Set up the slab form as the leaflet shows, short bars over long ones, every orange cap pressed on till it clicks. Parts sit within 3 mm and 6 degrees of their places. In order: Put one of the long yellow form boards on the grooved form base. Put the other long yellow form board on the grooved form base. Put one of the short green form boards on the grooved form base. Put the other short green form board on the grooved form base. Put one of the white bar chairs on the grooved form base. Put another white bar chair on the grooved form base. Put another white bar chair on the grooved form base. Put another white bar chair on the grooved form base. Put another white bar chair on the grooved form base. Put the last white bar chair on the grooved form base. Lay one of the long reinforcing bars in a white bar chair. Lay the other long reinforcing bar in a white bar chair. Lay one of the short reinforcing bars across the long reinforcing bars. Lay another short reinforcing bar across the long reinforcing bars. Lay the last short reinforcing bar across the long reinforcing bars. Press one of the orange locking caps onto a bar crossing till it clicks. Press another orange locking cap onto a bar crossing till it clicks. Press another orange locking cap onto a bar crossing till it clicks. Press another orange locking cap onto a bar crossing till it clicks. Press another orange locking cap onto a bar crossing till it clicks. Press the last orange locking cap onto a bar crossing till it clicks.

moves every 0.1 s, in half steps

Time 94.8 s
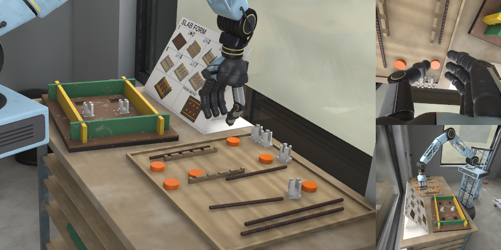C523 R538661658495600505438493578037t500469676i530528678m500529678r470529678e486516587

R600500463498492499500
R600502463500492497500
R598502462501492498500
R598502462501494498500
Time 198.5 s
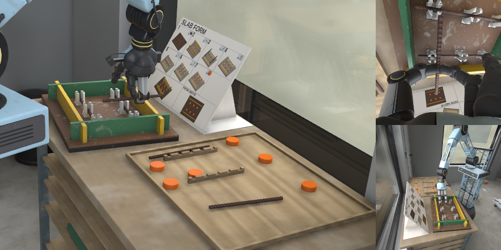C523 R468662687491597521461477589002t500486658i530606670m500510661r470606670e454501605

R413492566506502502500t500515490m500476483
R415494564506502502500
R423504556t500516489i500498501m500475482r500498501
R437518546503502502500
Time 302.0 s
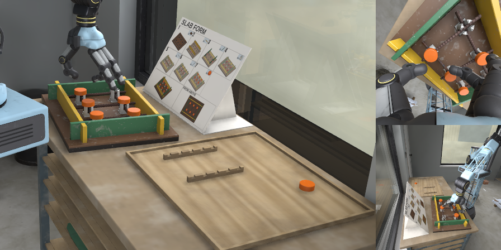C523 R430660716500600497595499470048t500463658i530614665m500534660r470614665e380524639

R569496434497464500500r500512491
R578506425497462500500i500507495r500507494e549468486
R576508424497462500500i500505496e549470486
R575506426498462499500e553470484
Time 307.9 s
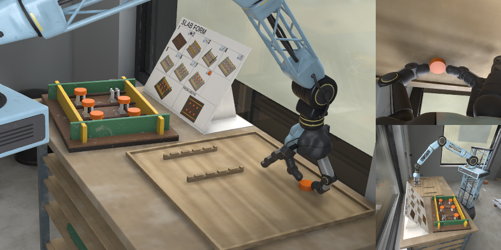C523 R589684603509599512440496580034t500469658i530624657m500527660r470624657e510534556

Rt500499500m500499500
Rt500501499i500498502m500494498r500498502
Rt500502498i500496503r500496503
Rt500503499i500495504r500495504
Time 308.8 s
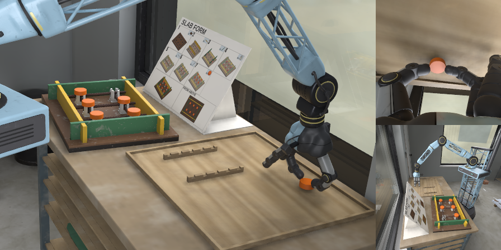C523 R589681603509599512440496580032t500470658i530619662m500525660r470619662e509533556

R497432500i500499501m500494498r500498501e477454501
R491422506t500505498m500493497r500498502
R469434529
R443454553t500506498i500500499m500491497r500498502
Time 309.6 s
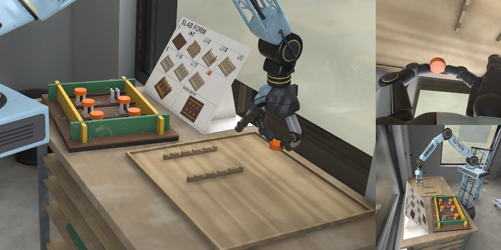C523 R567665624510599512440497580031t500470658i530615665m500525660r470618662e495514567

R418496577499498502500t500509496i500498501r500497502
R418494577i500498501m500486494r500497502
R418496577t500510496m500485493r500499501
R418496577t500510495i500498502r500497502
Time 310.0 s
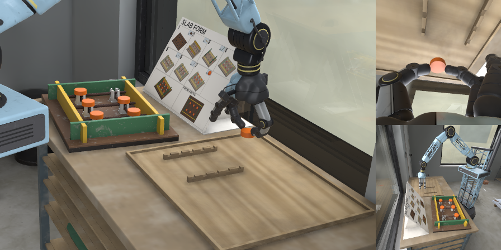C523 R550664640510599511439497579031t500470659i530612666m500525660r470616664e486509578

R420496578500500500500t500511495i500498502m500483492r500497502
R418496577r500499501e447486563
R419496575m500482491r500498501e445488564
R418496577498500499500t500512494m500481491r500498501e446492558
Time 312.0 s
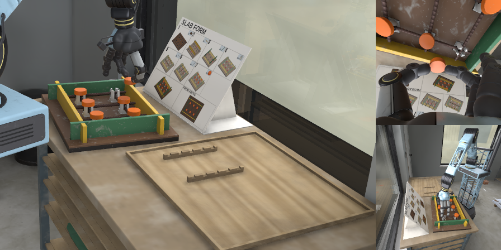C523 R461659723512599509439500580031t500470659i530602672m500524661r470602672e428515630

R428508566501498498500
R442520554i500498501m500470482r500498501
R468530531t500521488i500498501m500469481r500498501
R489532512
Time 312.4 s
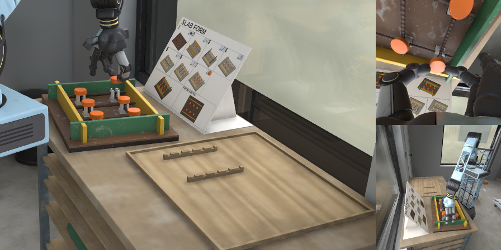C523 R451664732513599509439500579031t500470659i530601673m500524661r470600673e421522637

R499522502t500522487i500497501m500468480r500498501
R500508500
Rt500523487i500498501m500467479r500498501
hold
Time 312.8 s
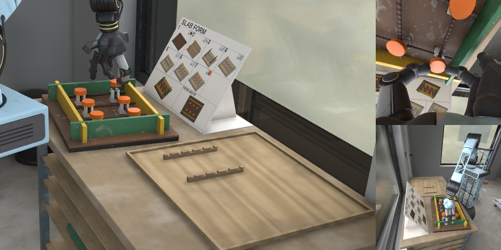C523 R451666732512599510439500579031t500471659i530598674m500524661r470598674e421524638

Rt500524486i500498501m500466478r500497501
R498500499m500465477r500497501
hold
R500500500i500498501r500499501
hold
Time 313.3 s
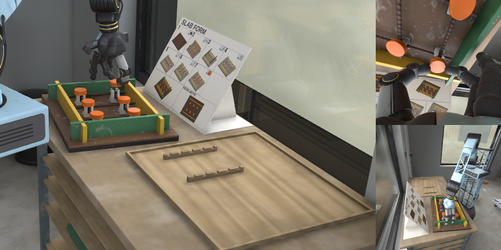C523 R451666732512599510439500579031t500471659i530596675m500524661r470595676e421524638

R497500500498502503500
R493500500497502505500
R496504499
R498508499
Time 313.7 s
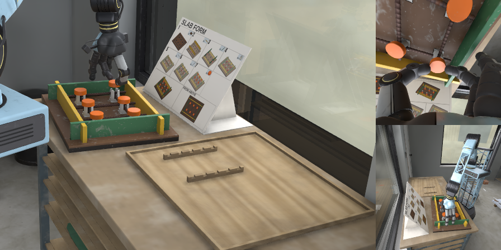C523 R449667732510599508439500580031t500471659i530595676m500524660r470595676e422525638

R500510500
R500512500
R500510500
R500510500
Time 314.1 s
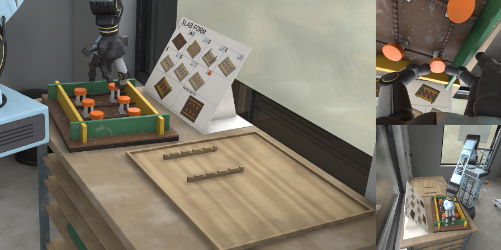C523 R449670732510599508439500580031t500471659i530595676m500524660r470595676e422527639

R502510501
R503510500
R501510498
R498512499
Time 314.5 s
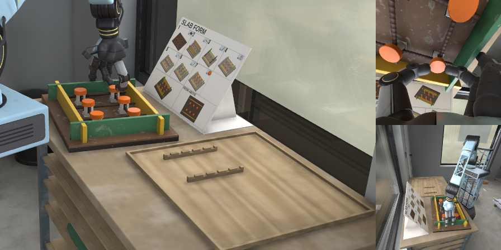C523 R450672732510599508439500580031t500471659i530595676m500524660r470595676e422528640

R498512499
R500518500
R500522500
R498526499
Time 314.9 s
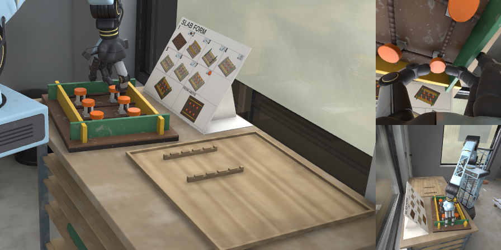C523 R450672733511599509439499580031t500470659i530595676m500525660r470595676e422529640

R498528499
R498534499
R498538499
R500502500
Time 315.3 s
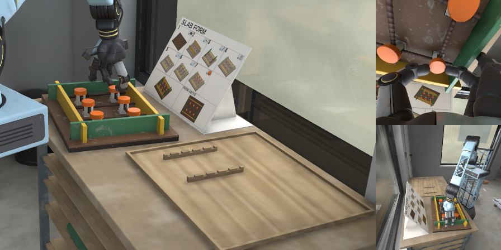C523 R450672733511599509439500580032t500469658i530595676m500524659r470595676e422529641

hold
hold
hold
hold
hold
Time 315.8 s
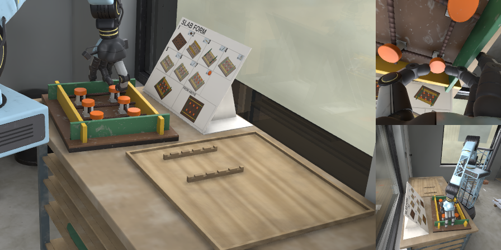C523 R450672733510599508439500580031t500470659i530595676m500524660r470595676e422529640

R500504497t500513494m500481491
R500502497t500499500m500499500
R500500497m500500501
Rt500499500m500501500
R500498497t500498500m500502500
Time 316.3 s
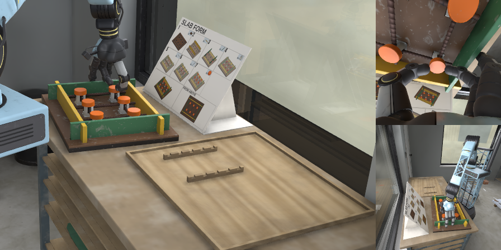C523 R449672732510599508439500580032t500469659i530595676m500524660r470595676e422528640

R500494500m500502500
R500474500t500495500i500502499m500506500r500502499
R500452500t500493500i500514492m500509500r500515492
R499426494t500496500i500520489r500517491
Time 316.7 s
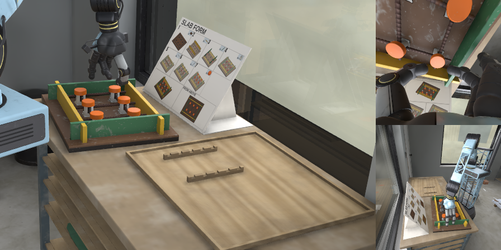C523 R449665732510599509439499580044t500464658i530602672m500531660r470603672e422525638

R497410483499500502500i500518489r500516490
R489410460495500507500i500513491r500515489
R483420438492500511500i500511492r500513490
R480430429489500512500i500508494
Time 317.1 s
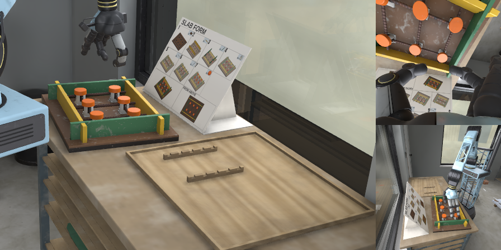C523 R447646722505600505439499580048t500463658i530622659m500534660r470622659e423510629

R482440433490500510500i500505496
R484456450491500509500r500502498
R491472464493500507500r500501499
R496488482
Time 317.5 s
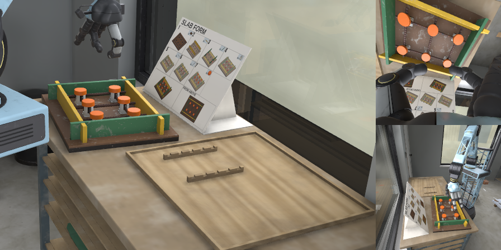C523 R444638712500600501439499579048t500463658i530624658m500534660r470624657e424501620

hold
R498500499
hold
hold
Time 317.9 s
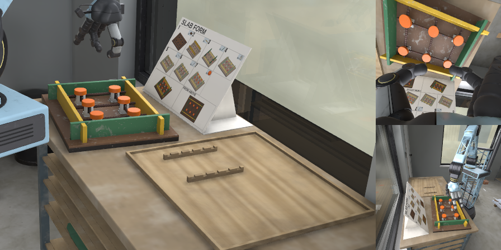C523 R444638712500600500439500580048t500463658i530624658m500534660r470625657e425500620

hold
hold
hold
R500498500
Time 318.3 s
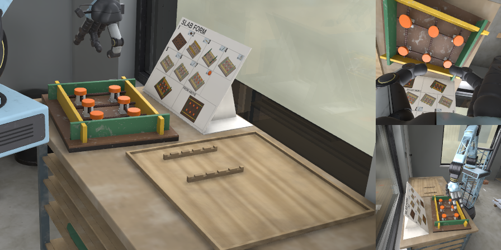C523 R444638712500600500439500580048t500463658i530624658m500534660r470625657e425501620

hold
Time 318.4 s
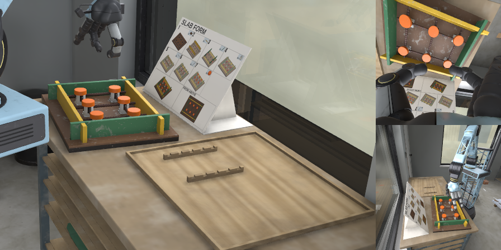C523 R444637712500600500439500580048t500463658i530624658m500534660r470625657e425500620

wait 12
R500500500
done
